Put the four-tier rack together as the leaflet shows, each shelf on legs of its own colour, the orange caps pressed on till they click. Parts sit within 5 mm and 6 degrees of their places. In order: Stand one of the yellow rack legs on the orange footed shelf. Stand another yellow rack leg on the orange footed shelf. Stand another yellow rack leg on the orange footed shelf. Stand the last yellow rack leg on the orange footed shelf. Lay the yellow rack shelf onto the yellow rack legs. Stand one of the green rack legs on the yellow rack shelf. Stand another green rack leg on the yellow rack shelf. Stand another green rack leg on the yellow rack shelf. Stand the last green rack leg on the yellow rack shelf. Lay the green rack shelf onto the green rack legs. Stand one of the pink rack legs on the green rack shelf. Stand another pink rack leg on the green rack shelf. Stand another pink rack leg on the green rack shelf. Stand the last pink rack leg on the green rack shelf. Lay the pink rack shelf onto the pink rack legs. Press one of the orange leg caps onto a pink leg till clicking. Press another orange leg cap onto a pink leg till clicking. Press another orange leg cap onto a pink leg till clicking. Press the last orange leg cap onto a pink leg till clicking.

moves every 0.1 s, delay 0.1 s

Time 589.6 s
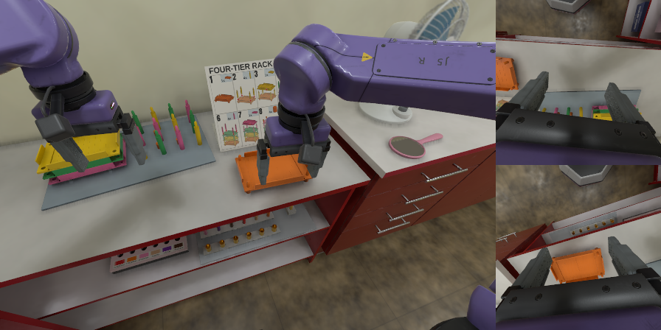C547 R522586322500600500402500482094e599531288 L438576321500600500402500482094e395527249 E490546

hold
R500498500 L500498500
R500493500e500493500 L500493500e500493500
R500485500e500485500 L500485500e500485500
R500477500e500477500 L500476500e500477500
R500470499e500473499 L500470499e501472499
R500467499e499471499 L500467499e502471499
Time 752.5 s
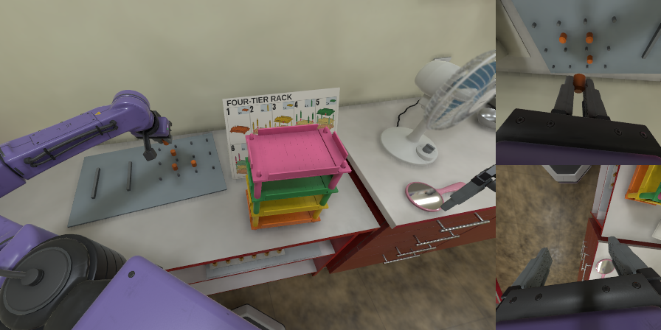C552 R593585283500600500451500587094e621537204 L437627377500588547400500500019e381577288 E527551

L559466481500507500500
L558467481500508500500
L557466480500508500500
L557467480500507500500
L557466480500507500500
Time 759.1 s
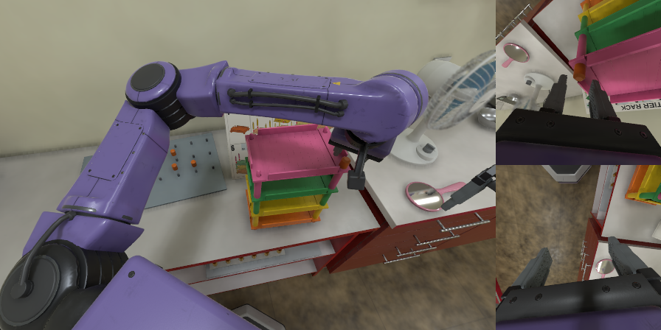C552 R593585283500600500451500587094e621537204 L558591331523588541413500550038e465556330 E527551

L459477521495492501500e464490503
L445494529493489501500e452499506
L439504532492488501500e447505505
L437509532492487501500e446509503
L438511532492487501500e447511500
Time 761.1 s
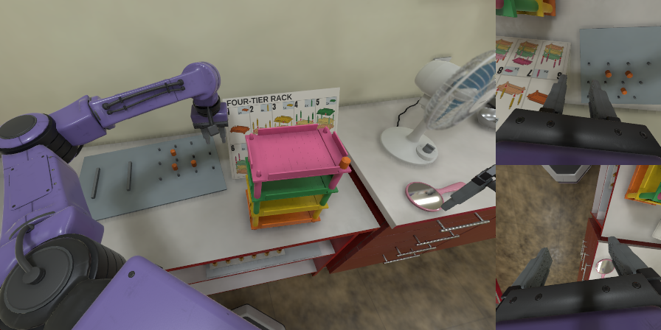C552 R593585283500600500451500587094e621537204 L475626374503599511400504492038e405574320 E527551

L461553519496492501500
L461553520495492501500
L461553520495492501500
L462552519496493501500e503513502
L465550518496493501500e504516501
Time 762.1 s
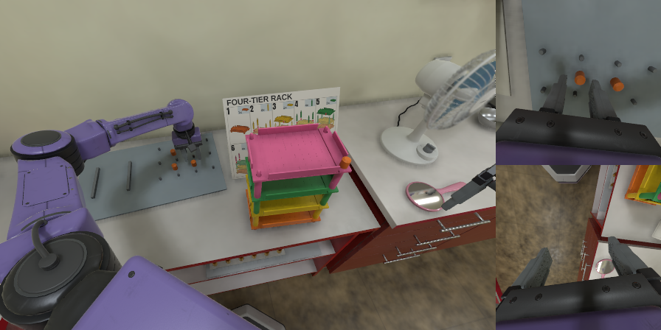C552 R593585283500600500451500587094e621537204 L448662387500600500403500474038e405583319 E527551

hold
hold
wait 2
L498505500
L497511500
L497518500
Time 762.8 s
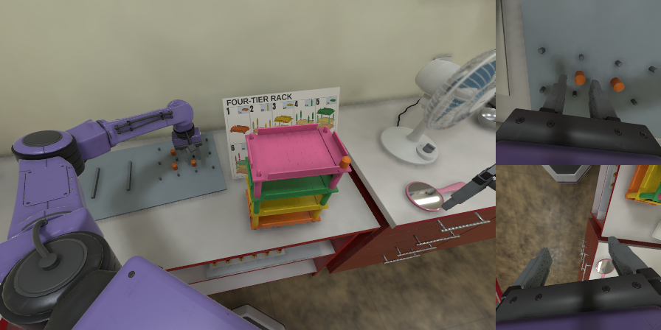C552 R593585283500600500451500587094e621537204 L448663387500600500403500474038e405583319 E527551

L498522500
L499520500
L500515500
L500508500
hold
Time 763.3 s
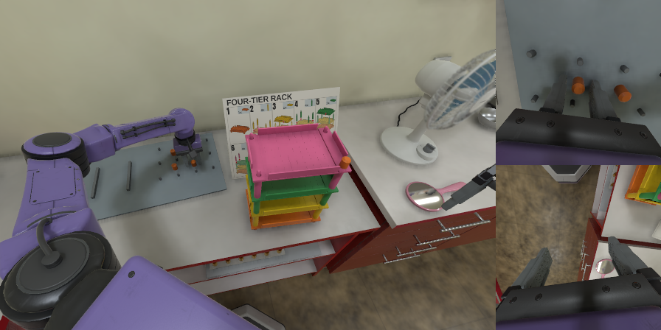C552 R593585283500600500451500587094e621537204 L447671387500600500403500474038e406585320 E527551

L500501500
L500500500500500500462
hold
hold
hold
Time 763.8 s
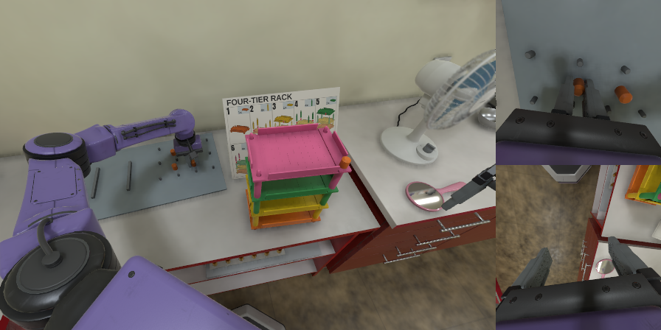C552 R593585283500600500451500587094e621537204 L447672387500600500403500474019e407586320 E527551

L500498500
L501492500
L503483499
L509468497500499500500
L517455495
L526446493500498500500e499488501
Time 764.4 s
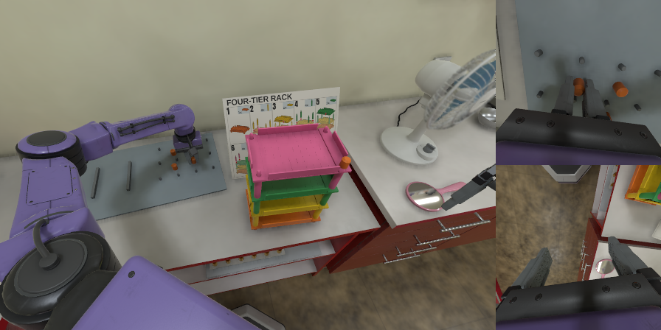C552 R593585283500600500451500587094e621537204 L449665387500600500404500473019e406584320 E527551

L533444491500498500500e502488503
L536444490499497500500e506490505
L539445489499497500500
L540446489499497500500
L542447489500497500500
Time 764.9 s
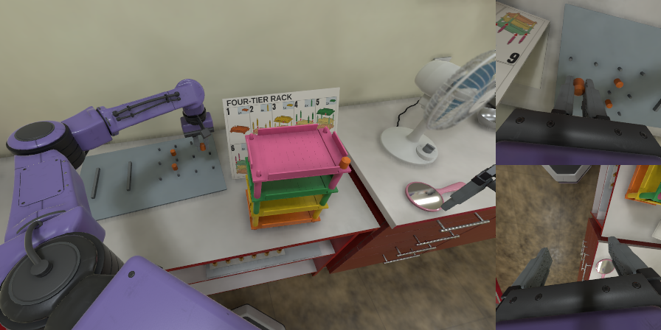C552 R593585283500600500451500587094e621537204 L463642383500600500405500470019e406579321 E527551

L544449488500497500500
L547452487500497500500
L550455486499497500500e529483515
L552458486499497500500e534483516
L553461486500496500500e535482514
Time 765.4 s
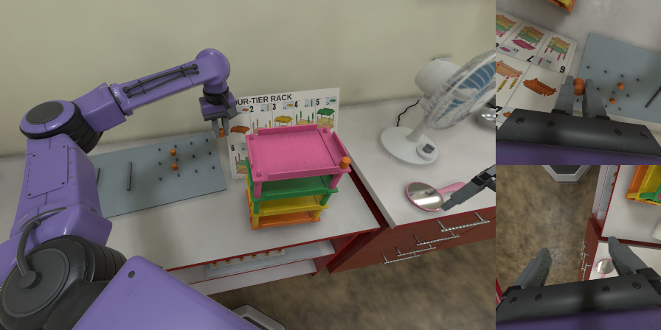C552 R593585283500600500451500587094e621537204 L483621378500600500406500465019e415571326 E527551

L554463485500496500500e538481513
L555463485500496500500
L556463485500496500500
L556463485500496500500
L556465485500496500500e548476502
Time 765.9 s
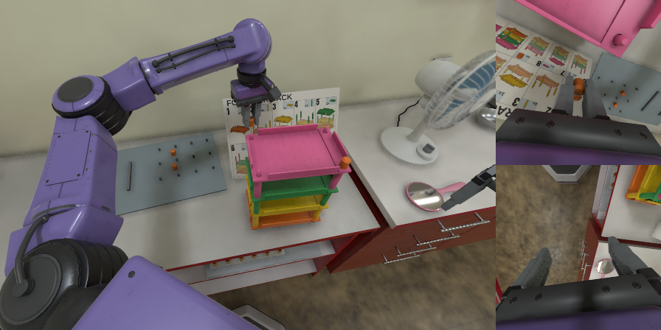C552 R593585283500600500451500587094e621537204 L506605372499600500408499460019e431563332 E527551

L557467484500496500500e550479499
L558472484501496500500e553483497
L561480483501496499500e556488495
L563488483501496499500
L564494482500496499500
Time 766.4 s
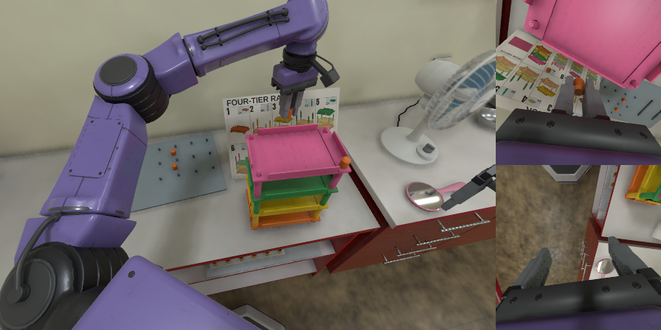C552 R593585283500600500451500587094e621537204 L531592365499600500411499454019e454554331 E527551

L561497483500496499500
L549498486501496499500e549500485
L535499491
L519500495
hold
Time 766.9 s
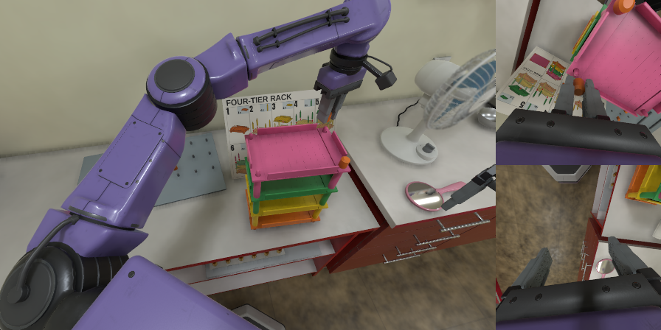C552 R593585283500600500451500587094e620537204 L552591359499600500414500450019e476552326 E527551

hold
hold
hold
hold
hold
hold
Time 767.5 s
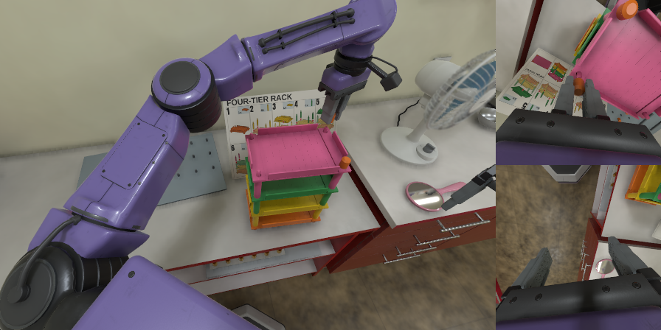C552 R593585283500600500451500587094e621537204 L554591359500600501414500450019e479552325 E527551

L499500501
hold
hold
hold
L500506499499500500500
L500511499
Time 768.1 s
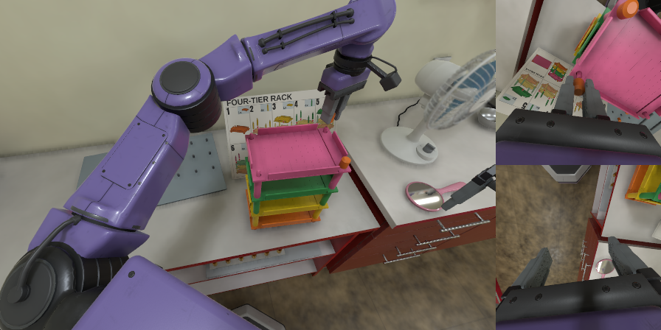C552 R593585283500600500451500587094e621537204 L553591359500600501414500450019e478552325 E527551

L500517499
L500520500
L500521500
L500520500
L500516500e497509504
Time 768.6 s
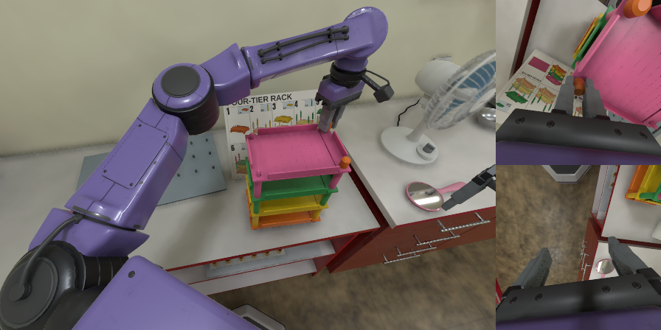C552 R593585283500600500451500587094e621537204 L554598359500600500414500450019e477555326 E527551

L499513500e498508504
L499512500e499509504
L500511501e499505502
L501506502e502503501
L501502502
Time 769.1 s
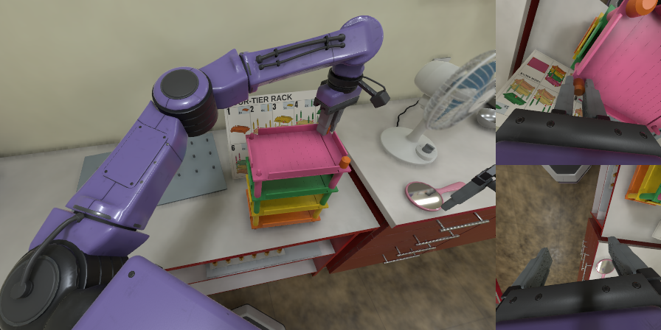C552 R593585283500600500451500587094e621537205 L554601360501600500414501450019e477557328 E527551

L501498501
L501494501500500501500
L500494500
hold
hold
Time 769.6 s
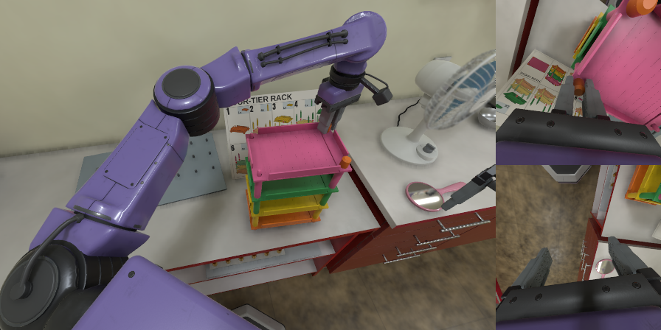C552 R593585283500600500451500587094e621537204 L553599359499600500414499450019e477556326 E527551

hold
hold
L500499500
L500501500
L500504499
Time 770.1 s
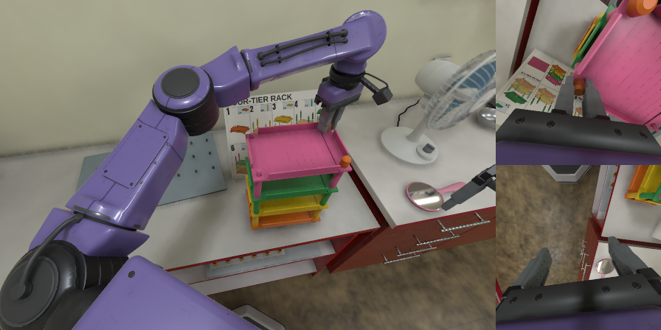C552 R593585283500600500451500587094e621537204 L553599359500600500414500450019e477556326 E527551

L500505499500500500519
hold
hold
hold
L499496500
L500488500
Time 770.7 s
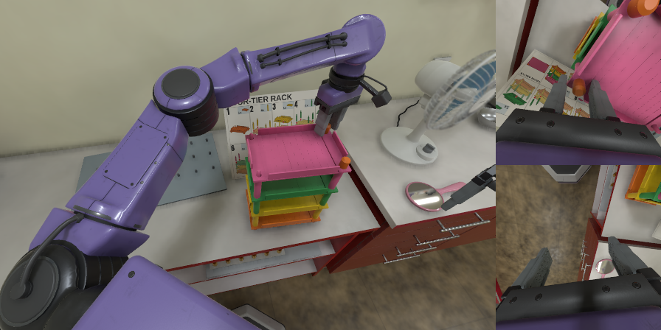C552 R593585283500600500451500587094e621537204 L554600359500600500414500450038e477556327 E527551

L497473501
L493457501e502483493
L478458504
L459475507
L442496511e441497517
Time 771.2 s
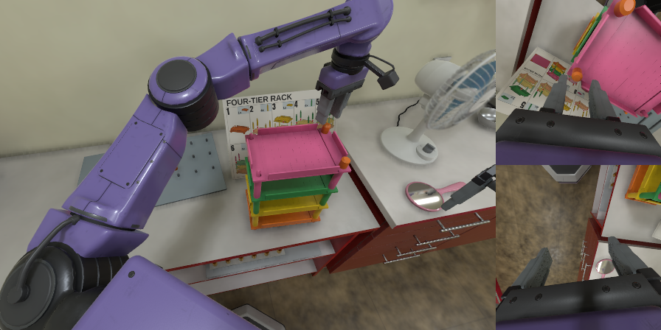C552 R593585283500600500451500587094e621537204 L551589359500600500414500450038e476551325 E527551

L432509514e433505518
L430516514e432510514
L431518513e433512508
L433522512e437516504
L436528511e440520500
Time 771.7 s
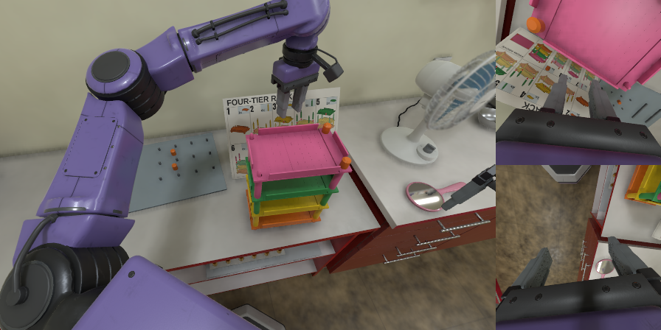C552 R593585283500600500451500587094e621537204 L528590364500600501414501450038e450552331 E527551

L438535511e445522497
L440540511e448525494
L442543511e453526492
L443542511e456525489
L444542510e458525486
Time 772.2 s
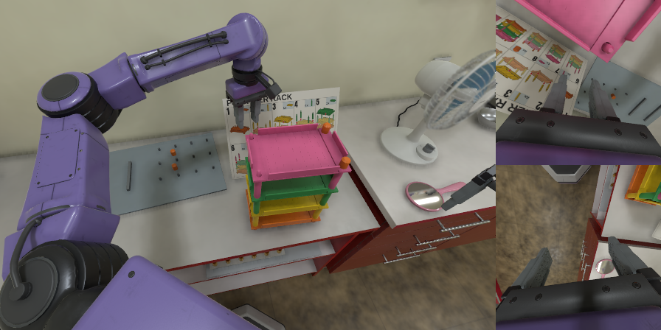C552 R593585283500600500451500587094e621537204 L499605370500600500414500450038e426562330 E527551

L444542510
L444543510
L445544510
L446545510
L446546510
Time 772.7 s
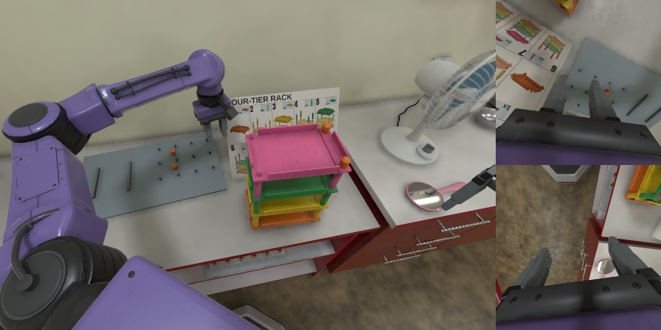C552 R593585283500600500451500587094e621537204 L475623374500600500414500450038e409571323 E527551

L447546510
L447546510
L447546510
L447546510
L447545510
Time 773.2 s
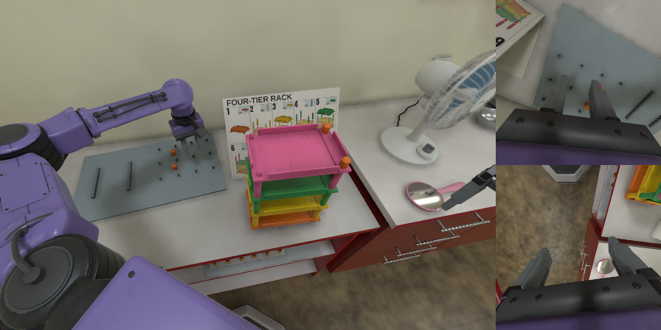C552 R593585283500600500451500587094e621537204 L454641378500600500414500450038e399576315 E527551

L448544509
L455539508
L465531506e497508495
L478519504
L489510502
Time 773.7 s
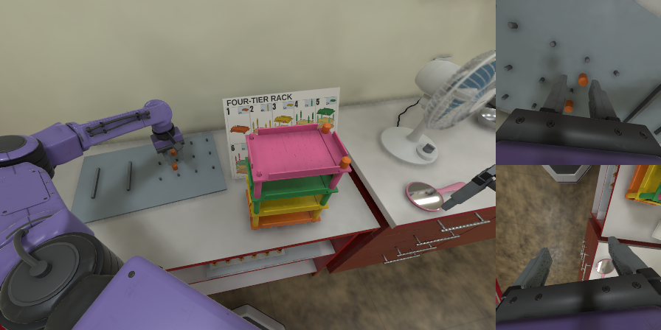C552 R593585283500600500451500587094e621537204 L432661382500600499414500450038e396579311 E527551

hold
hold
hold
L500504500
L500510500
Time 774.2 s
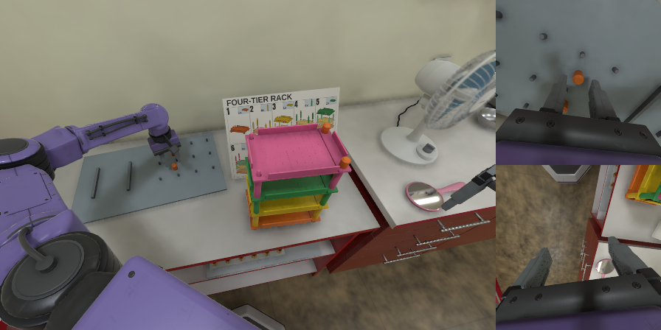C552 R593585283500600500451500587094e621537204 L429663383500600500414500450038e395580311 E527551

L500517500
L501520500
L500518500
L500514500
L500508500
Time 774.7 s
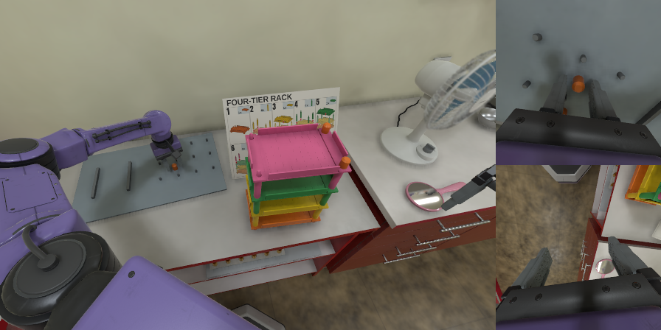C552 R593585283500600500451500587094e621537204 L429669383499600500414499450038e397582313 E527551

hold
hold
L500500500500500500462
hold
hold
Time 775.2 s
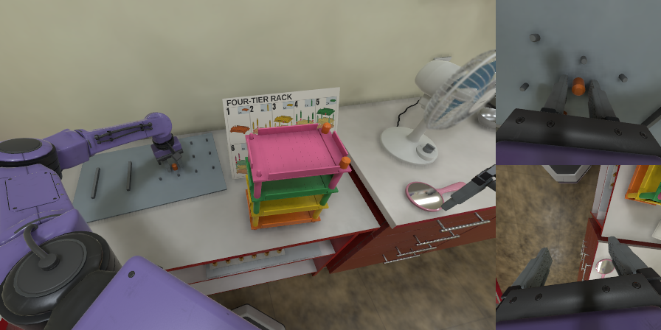C552 R593585283500600500451500587094e621537204 L429672383500600500414500450021e397582313 E527551

hold
L500498500
L501491499
L503482498500502500500
L510470493500508500500
L517463487500514500500
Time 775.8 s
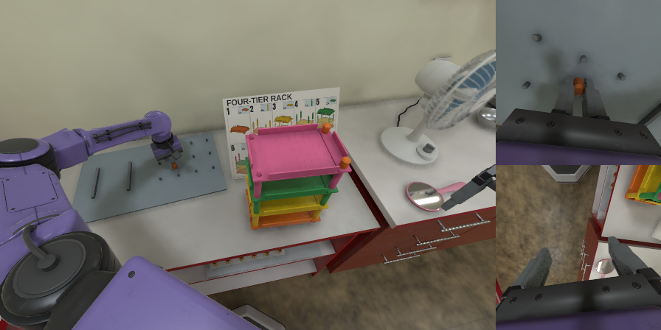C552 R593585283500600500451500587094e621537204 L429669382500600500413500450019e397581312 E527551

L523461482500520500500
L526464479500523500500
L528468478499524500500
L528470478499524500500
L529470478499525500500
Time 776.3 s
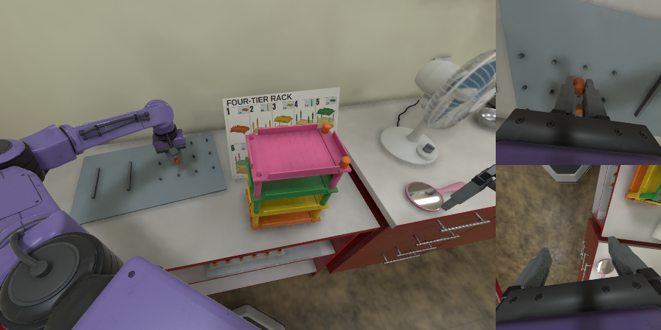C552 R593585283500600500451500587094e621537204 L438654376500600501403500475019e393578308 E527551

L529470478499525500500
L529469478499525500500
L529469478500525500500
L529470478500525500500
L528470478500524500500
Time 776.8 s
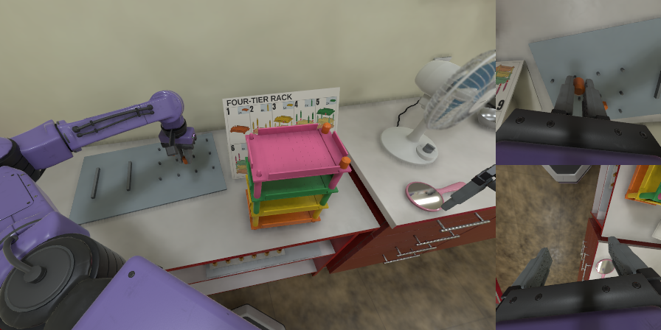C552 R593585283500600500451500587094e621537204 L451641366500600501401500511019e392576307 E527551

L528470478499524500500
L528470478499524500500
L529470478499525500500e507497510
L529470478500525500500e509498511
L529470478500525500500
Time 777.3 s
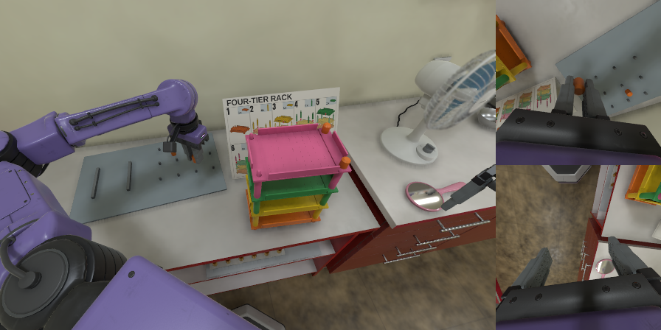C552 R593585283500600500451500587094e621537204 L463628357500600501411500546019e394574309 E527551

L528470478500524500500
L528470478500524500500
L528470478500524501500
L528470478500524501500
L528470478499524500500
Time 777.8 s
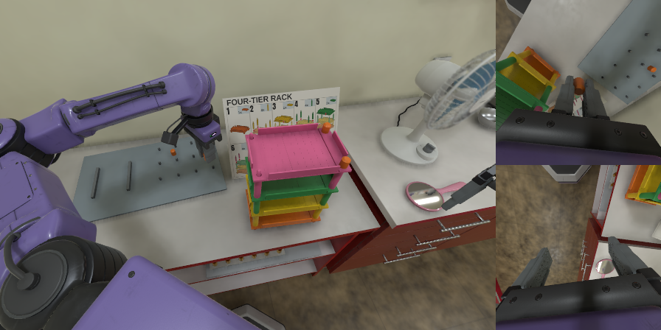C552 R593585283500600500451500587094e621537204 L475615348500600501433499574019e399572314 E527551

L528470478499524500500
L528470479499525500500
L528470478500525500500e524489516
L529471479500524500500
L529473478500524500500
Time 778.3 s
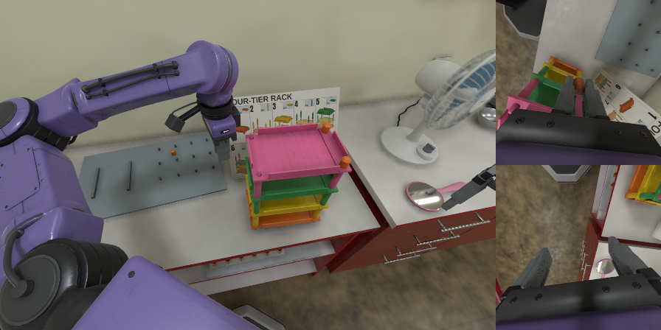C552 R593585283500600500451500587094e621537204 L487602339500600501464499593019e407566321 E527551

L529475478500524500500
L528479478500524500500
L528485478499524500500
L527491478499524499500
L526495479500523499500e526498510
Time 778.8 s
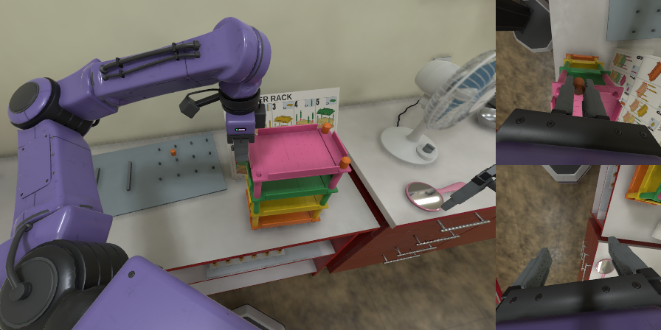C552 R593585283500600500451500587094e621537204 L499592329500600501499499600019e419561327 E527551

L521497483500519499500e522500508
L516498488500513500500e518502507
L509499494500507500500e510502504
Le504502502
hold
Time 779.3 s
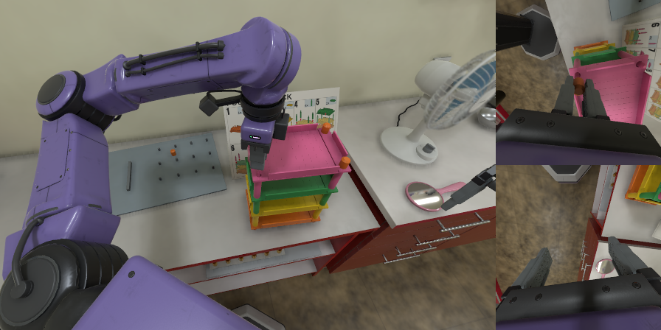C552 R593585283500600500451500587094e621537204 L508591323500600500524500597019e428560330 E527551

hold
L500505499499500500500
L501511498
L501518499
L501521499
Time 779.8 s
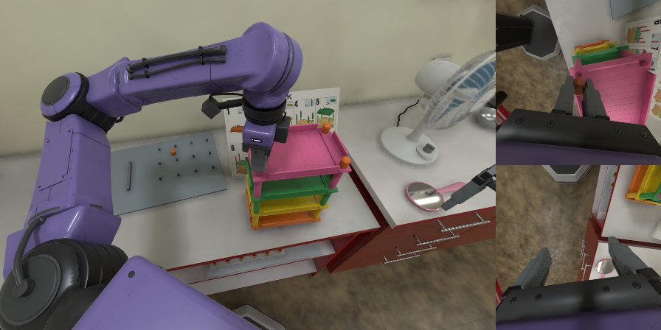C552 R593585283500600500451500587094e621537204 L508593322500600500525500597019e428561330 E527551

L500521500
L500520500
L500517500
L500513500
L500511500
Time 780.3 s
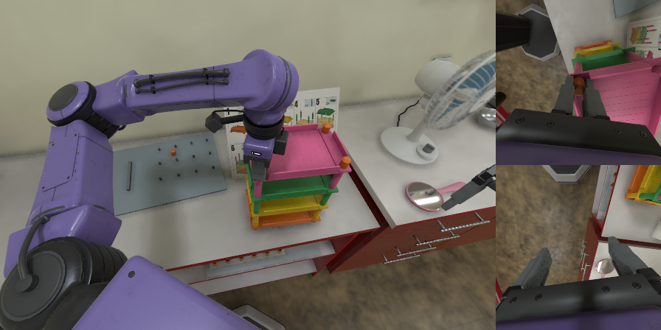C552 R593585283500600500451500587094e621537204 L509600323500600500525500597019e427565331 E527551

hold
L500506502
L500501502
L500496501
L500493500e501497500
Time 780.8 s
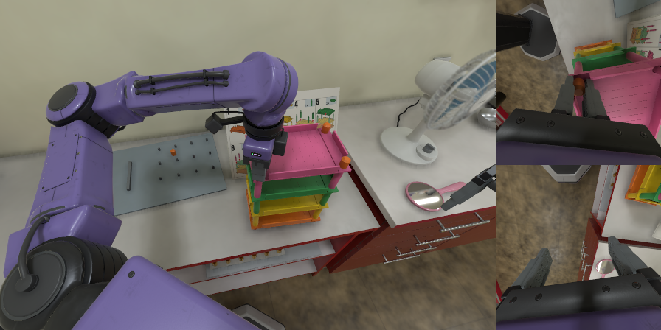C552 R593585283500600500451500587094e621537204 L508601322500600500525500597019e427565331 E527551

L500492500e501497500
Le501498500
hold
hold
hold
L499503500
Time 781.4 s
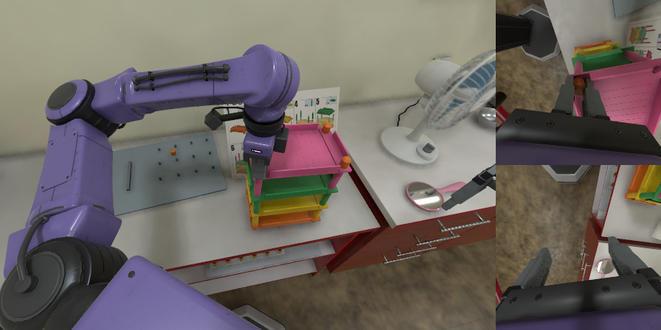C552 R593585283500600500451500587094e621537204 L508599322500600500525500597019e427564331 E527551

L499506500500500500519
hold
L500503500
hold
L500499500
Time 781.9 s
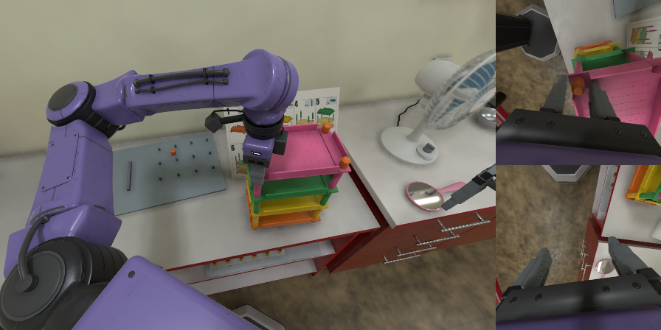C552 R593585283500600500451500587094e621537204 L508600322500600500525500597038e427565331 E527551

L500491500
L499480500
L497464502500499500500e501479496
L493456507500496500500e497476494
L481472518500489500500e484489492
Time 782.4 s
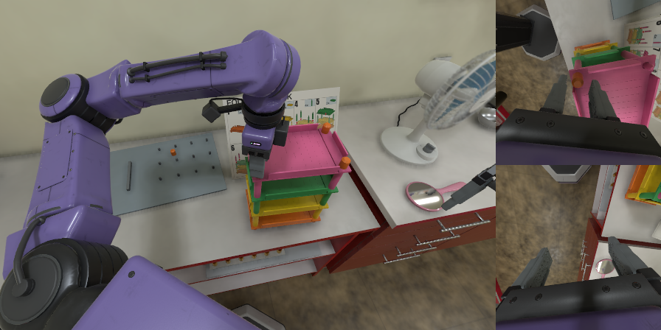C552 R593585283500600500451500587094e621537204 L508592323500600500524500597038e427562330 E527551

L468499530500483500500
L458523539500479500500
L455535542500477500500
L455539542500477500500
L457541540500477501500
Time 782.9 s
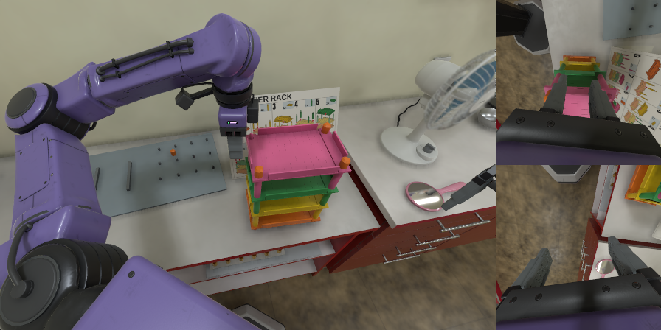C552 R593585283500600500451500587094e621537204 L494595336501600499498501600038e416563325 E527551

L458541539500477501500e469523482
L458541539501477501500e472523482
L457541540501477500500
L456541541501477500500
L456542541500478500500
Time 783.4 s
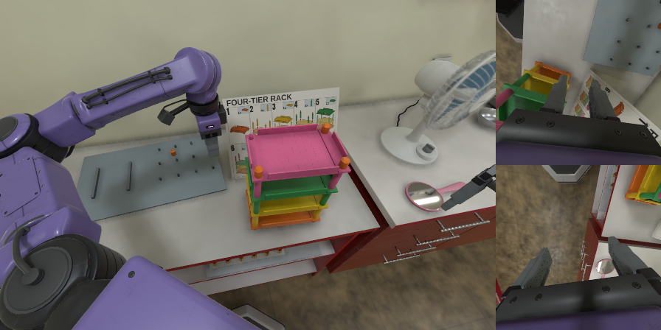C552 R593585283500600500451500587094e621537204 L475613353501600499465501594038e402573318 E527551

L457542540500478501500
L458541540501477500500
L458541540501477500500
L457541540501477500500
L456542541501477500500
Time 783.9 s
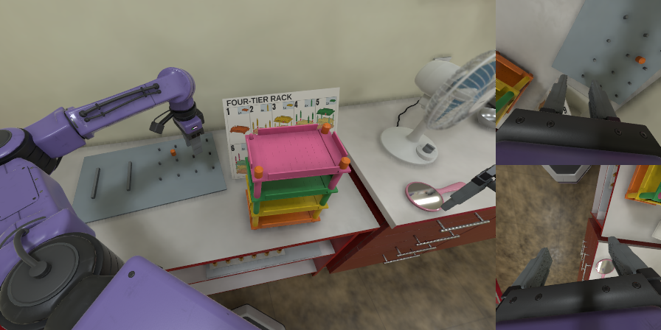C552 R593585283500600500451500587094e621537204 L459629369501600499438501579038e396576313 E527551

L457541541501477500500
L458541541501478500500
L458541541501478501500e511512509
L459541541501478501500
L459541540501477500500
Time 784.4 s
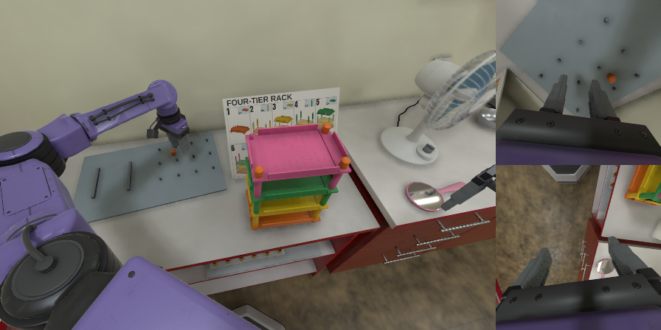C552 R593585283500600500451500587094e621537204 L438648388500600499414501551038e399579314 E527551

L461539538501478500500
L468532531502483500500
L478523522502488500500
L489512513502493500500
L496505506
